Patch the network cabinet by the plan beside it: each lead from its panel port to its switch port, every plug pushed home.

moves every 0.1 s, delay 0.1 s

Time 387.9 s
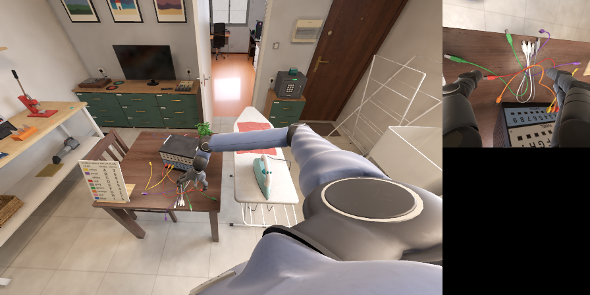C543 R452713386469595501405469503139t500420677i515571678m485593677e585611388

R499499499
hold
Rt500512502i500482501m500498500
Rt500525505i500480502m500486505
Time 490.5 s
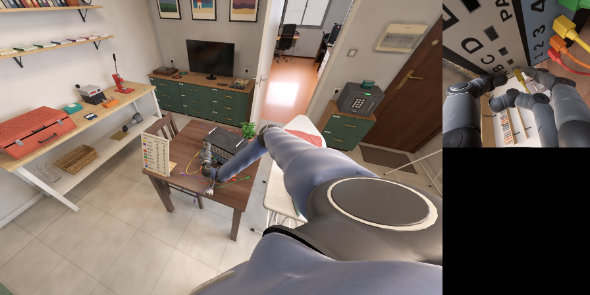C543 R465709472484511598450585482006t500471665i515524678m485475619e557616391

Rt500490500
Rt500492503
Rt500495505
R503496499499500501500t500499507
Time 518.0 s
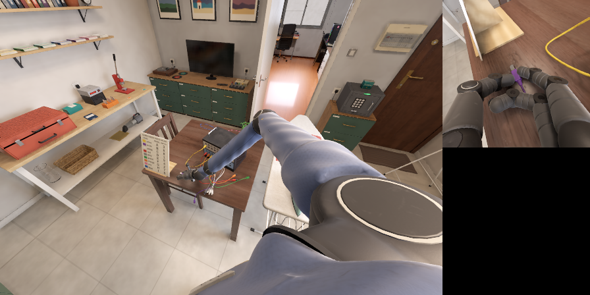C543 R426743430441566546575523562000t500486667i515511675m485475619e548600398

Rt500513493
Rt500513493
Rt500513493i500486494
R501501500t500513493
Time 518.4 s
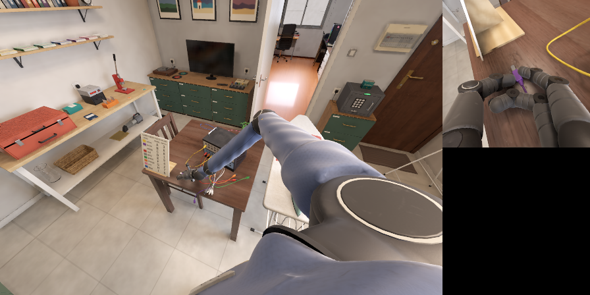C543 R426743430441566546575524562000t500488666i515512676m485475619e548600398

hold
Rt500514493
hold
R501498501499500500500
R501493503496499501500t500513493
R501484505492497502500
R500474507488496503500
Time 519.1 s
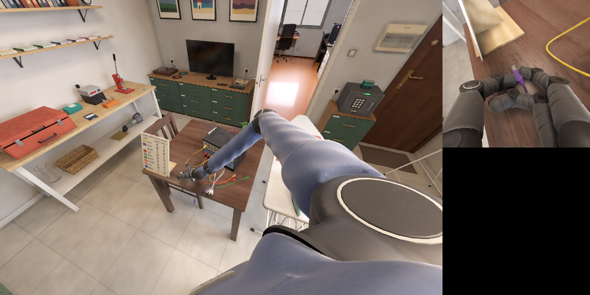C543 R426742431440567543574527562000t500489666i515514676m485475619e551597399

R501468509485495504500
R501464512484495504500e516474506
R502463514487498503500e511473506
R501463515492501502500
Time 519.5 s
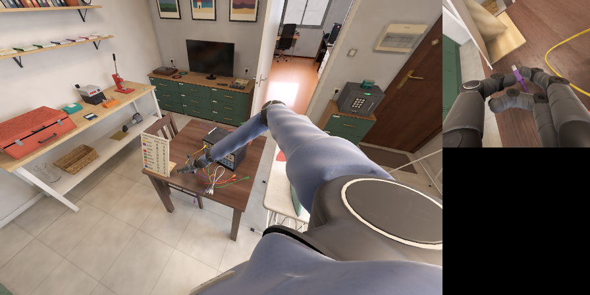C543 R426730435434571525569543559000t500490666i515514676m485475619e558586401

R501465517495503502500
R501465519497504501500
R502467520498504500500
R502468522499504500500
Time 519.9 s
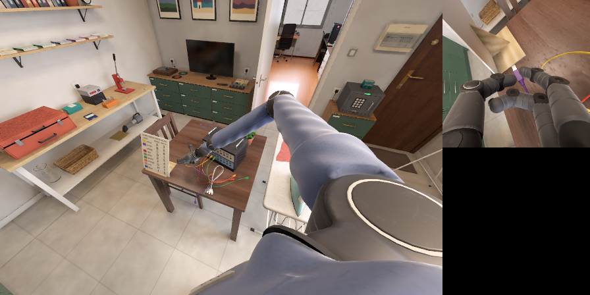C543 R427715443434571524570548552000t500490666i515514676m485475619e563578402

R502471523499505501500
R501473525500506501500
R501476528500507500500
R501479530500508499500
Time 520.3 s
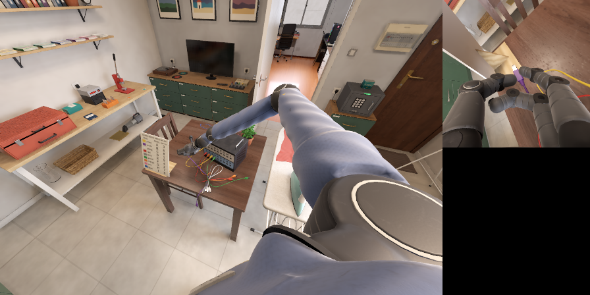C543 R428704454435571528574549546000t500490666i515514676m485475619e565573403

R500480531500509500500
R500483531500509500500e490496502
R500485533500510500500e487496502
R498487533500510500500
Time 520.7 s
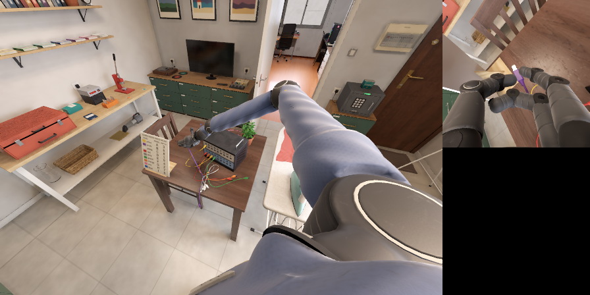C543 R428697468439571536579550536000t500490666i515514676m485475619e562570404

R497488533501510499500
R497489533501509499500
R496489531501509500500
R496492528500509500500
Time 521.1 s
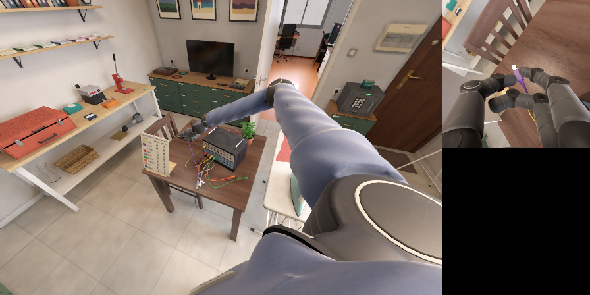C544 R427694483445571543583549525000t500490666i515514676m485475619e556570404

R496493523501507500500
R497495518501506500500
R498496510
R499497505500502499500
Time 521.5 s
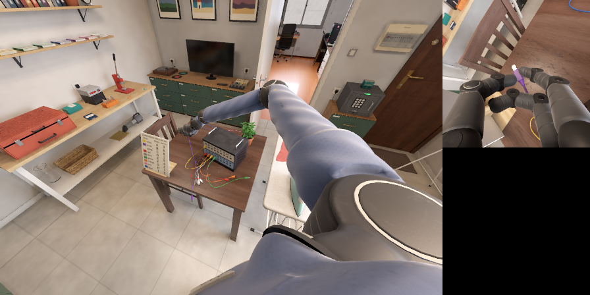C544 R426692492449571549585550517000t500490666i515514676m485475619e551571404

R500497502
R500498500501501500500
hold
R500498499
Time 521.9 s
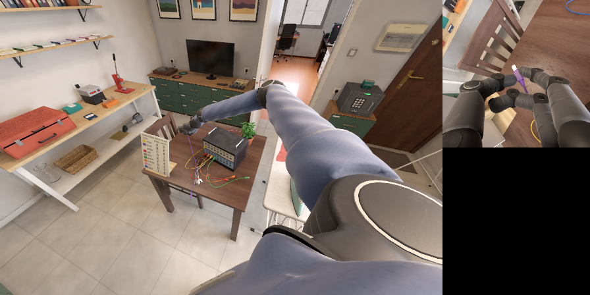C544 R426692494450571550586549516000t500490666i515514676m485475619e551571404

hold
hold
hold
hold
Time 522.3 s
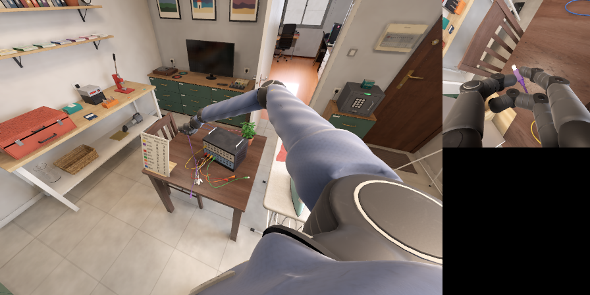C544 R426692494450571550586549516000t500490666i515514676m485475619e551571404

hold
hold
hold
hold
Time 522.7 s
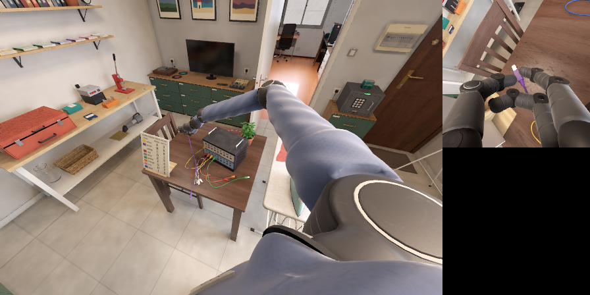C544 R426692494450571550586549516000t500490666i515514676m485475619e551571404

hold
hold
hold
hold
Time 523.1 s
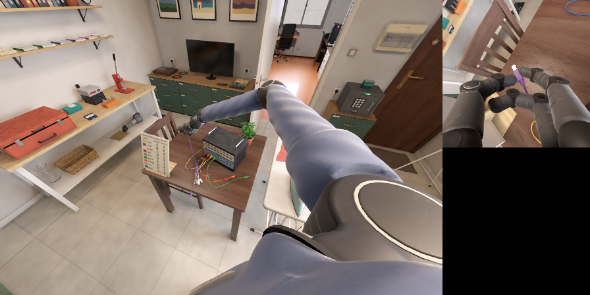C544 R426692494450571550586549516000t500490666i515514676m485475619e551571404

hold
R499497501
R499496505500501500500
R498493511
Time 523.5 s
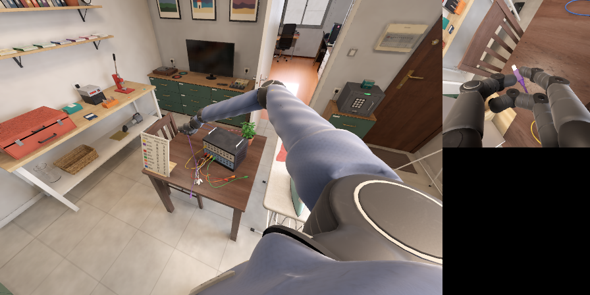C544 R426691495450571550586549516000t500490666i515514676m485475619e550571404

R497490516500502500500
R496487520500503500500
R496486522500503500500
R497485524500503500500
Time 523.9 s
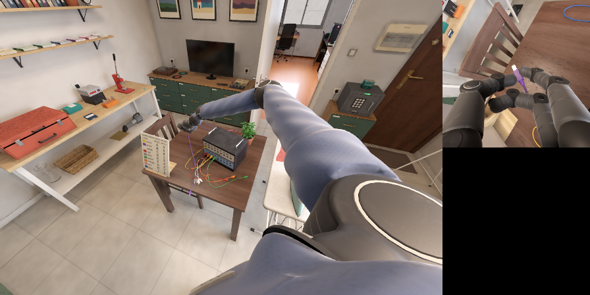C544 R424688503451571551586550513000t500490666i515514676m485475619e545571404

R496484524500503499500
R495483523500503499500
R496482523501503500500
R496482522501503500500
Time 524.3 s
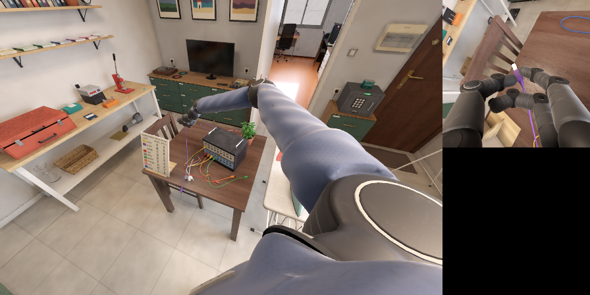C544 R423682513454571553587549509000t500490666i515514676m485475619e538570404

R496481522
R495482520500502500500
R496484517500503500500
R497486513
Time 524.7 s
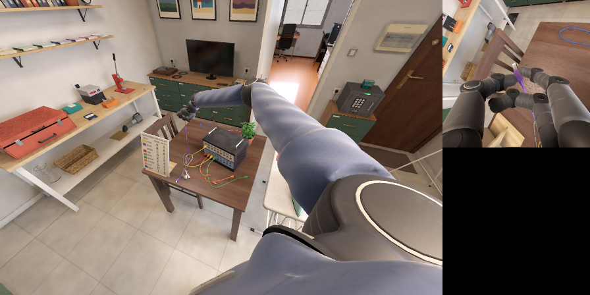C544 R421676523455571554587549506000t500490666i515514676m485475619e531569404

R498488510
R500492505
R500495502501501500500
R499497500
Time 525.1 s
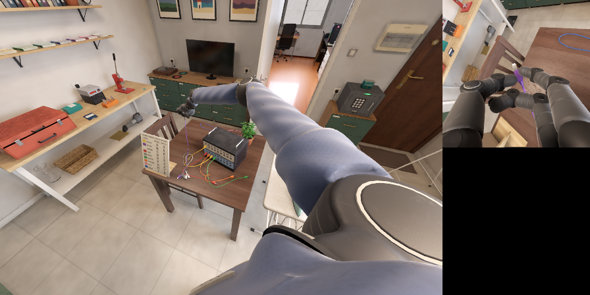C544 R421672528456571555587549505000t500490666i515514676m485475619e528569404

R499497500
hold
hold
hold
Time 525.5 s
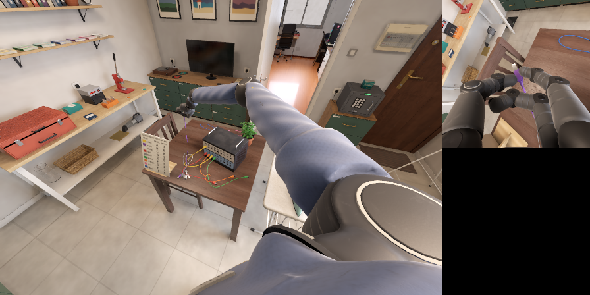C544 R420672528456571556587549505000t500490666i515514676m485475619e527569403

hold
hold
R500497498
hold
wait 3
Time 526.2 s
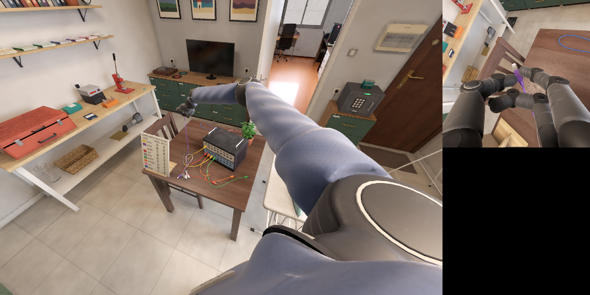C544 R420671528456571556587549505000t500490666i515514676m485475619e527569403

hold
hold
hold
R501495497
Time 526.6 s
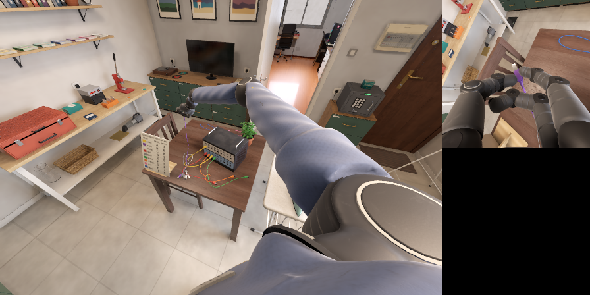C544 R420672528456571556587549505000t500490666i515514676m485475619e527569403

R501492497501500501500
R502486496503500502500
R502482495504500502500
R503476495505500503500
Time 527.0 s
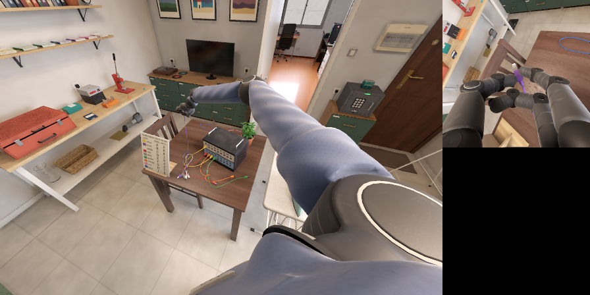C544 R421667527455568558586551507000t500490666i515514676m485475619e533566404

R502474494506499504500
R503474494506500504500e517492501
R502474494506500504500
R501473494506500504500
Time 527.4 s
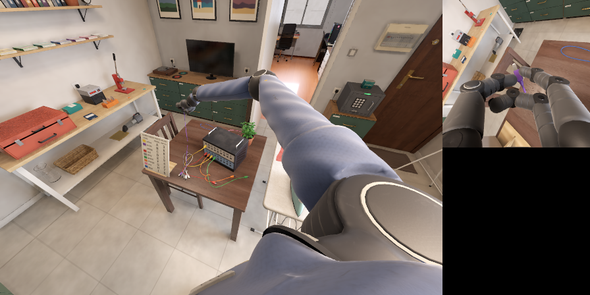C544 R422656526452560564583555511000t500490666i515514676m485475619e542560405

R503475493505500503500
R502474492505499503500
R502473493505499504500
R502474492505500504500
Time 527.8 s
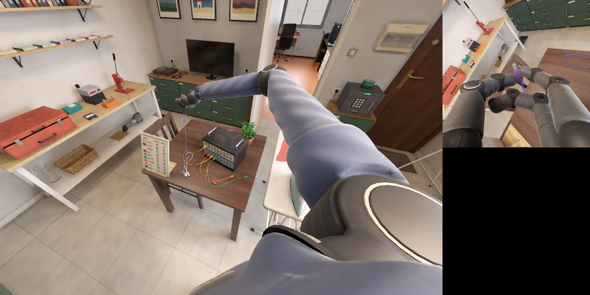C544 R423646523449553568580558516000t500490666i515514676m485475619e551557405

R502475492505500503500
R501476492505500503500
R501477493504500503500
R501481494504500502500
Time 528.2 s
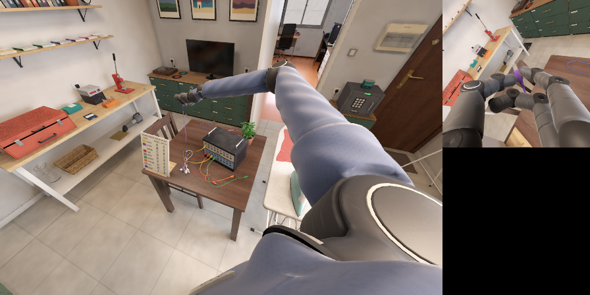C544 R424636521447546571578560519000t500490666i515514676m485475619e557554405

R500485494503499502500
R500490495
R500493497501500501500
R500496498
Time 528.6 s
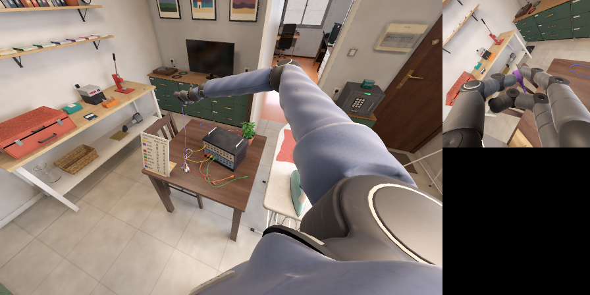C544 R424632520446543572576561521000t500490666i515514676m485475619e560553405

hold
hold
hold
hold
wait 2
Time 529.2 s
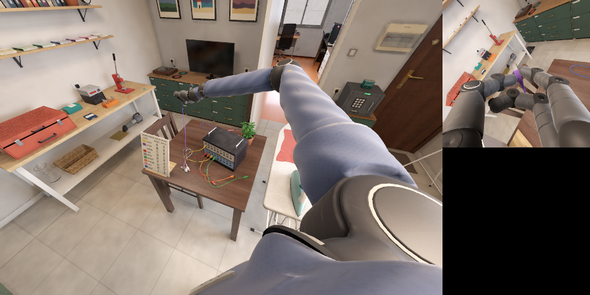C544 R424632520446543572576561521000t500490666i515514676m485475619e560553405

hold
R500495497501500500500
R500492495
R500488491501500501500
R500484487502500501500
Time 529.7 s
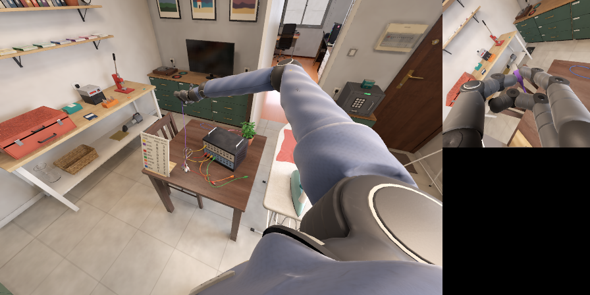C544 R424631519446542572576561522000t500490666i515514676m485475619e562552404

R501480485502500501500
R501477483502500501500
R501477483502500501500
R500478483503499502500e508493499
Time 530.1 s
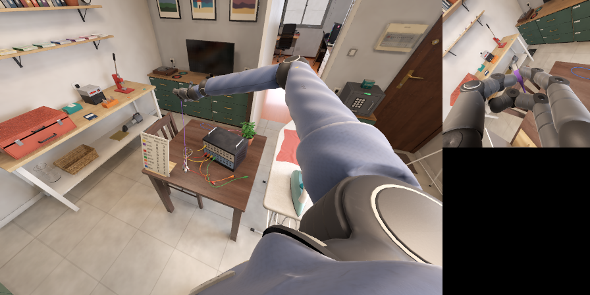C544 R425623513445539574575562523000t500490666i515514676m485475619e567549404

R500477483
R501478482502500501500
R500477482503500502500
R500478481503500502500
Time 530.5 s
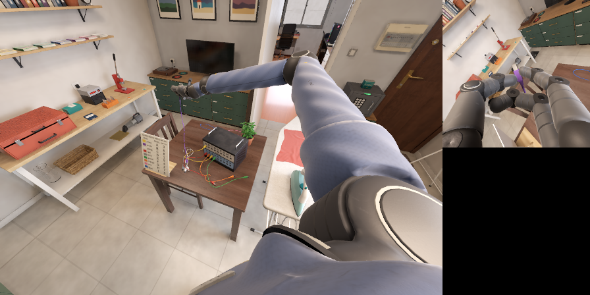C544 R425614506444535575574563525000t500490666i515514676m485475619e573545402

R500478481502500501500
R500478481502500501500
R499478481503500502500
R500479481503500502500
